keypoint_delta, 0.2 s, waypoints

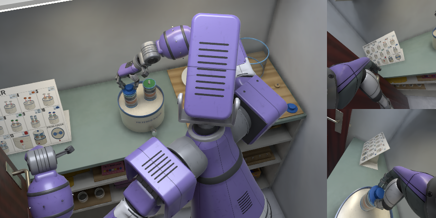R -178 1067 984, 1 100 1, -97 1 23, 37, tips 15 21 124, 24 73 126, 7 73 125, -10 40 66. L -415 996 557, 0 100 0, 67 0 -74, 96, tips 15 12 123, 21 -106 124, 4 -106 125, -13 -107 122. Base. Camera 1307, -2 78 63, 100 3 0

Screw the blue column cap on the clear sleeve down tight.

R500501503494501515503499481t500501500i500498500m500498500r500500501 L500500500500500500500500500 B500500500
